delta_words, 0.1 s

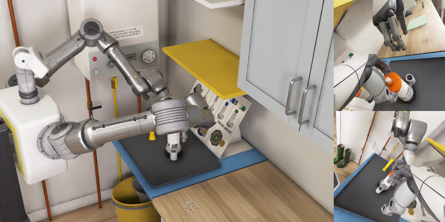R 53 1015 1514, -1 100 1, -34 -1 94, 65, tips 12 10 134, 26 91 136, 7 92 136, -11 43 71. L 33 1062 1650, -1 100 0, -91 -1 42, 57, tips 12 -12 134, 26 -85 135, 7 -85 136, -11 -46 60. Base. Camera 1224, 0 51 86, 100 0 0

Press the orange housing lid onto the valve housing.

R right 0 close 1t501500500i500500500m500500500r500500500 L left 1 down 2 tipaway 0 open 1t500501500i500499500m500499500r500501501 B500500500
